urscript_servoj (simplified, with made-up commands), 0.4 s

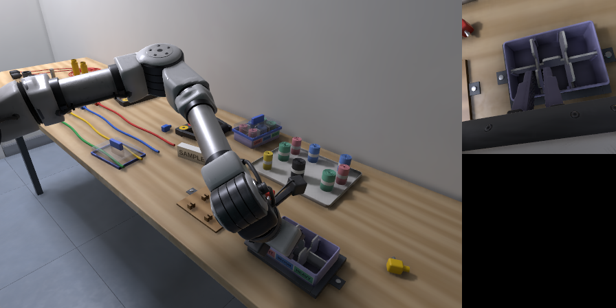R joints 24 99 104 106 118 93 -120, 498 -501 43, 60 -12 -79, -21 -98 -1, 14. Torso joints 585. Base. Camera 66 -637 499, 74 44 -51, 52 -85 1
servoj([0.4260, 1.7358, 1.8174, 1.8450, 2.0548, 1.6145, -2.0924])
rq_move(222)
set_torso([0.585])
set_base([0.000, 0.000, 0.0000])

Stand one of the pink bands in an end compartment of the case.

servoj([0.3680, 1.8062, 1.7349, 1.8456, 1.9959, 1.6071, -1.9738])
rq_move(152)
